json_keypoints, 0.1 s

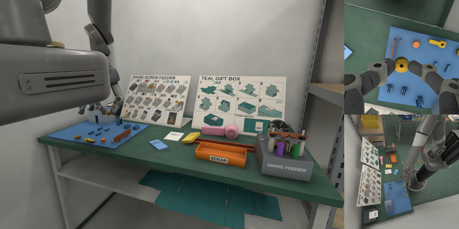R 425 200 958, 0 0 -100, -24 97 0, 19, tips 0 -22 176, 30 100 174, 0 20 177, -30 97 176. Base. Camera -99 -325 1130, 87 40 -27, 42 -91 -1
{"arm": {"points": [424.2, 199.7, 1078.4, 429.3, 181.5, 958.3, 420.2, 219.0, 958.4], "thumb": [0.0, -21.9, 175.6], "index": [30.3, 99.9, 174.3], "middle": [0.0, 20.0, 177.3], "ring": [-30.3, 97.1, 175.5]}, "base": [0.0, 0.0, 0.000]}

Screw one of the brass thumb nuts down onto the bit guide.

{"arm": {"points": [430.0, 147.4, 1092.3, 433.7, 135.9, 972.3, 427.3, 159.0, 972.3], "thumb": [0.0, -12.4, 172.5], "index": [30.3, 97.1, 175.5], "middle": [0.0, 6.7, 172.4], "ring": [-30.3, 95.8, 176.0]}, "base": [0.0, -0.1, 0.000]}
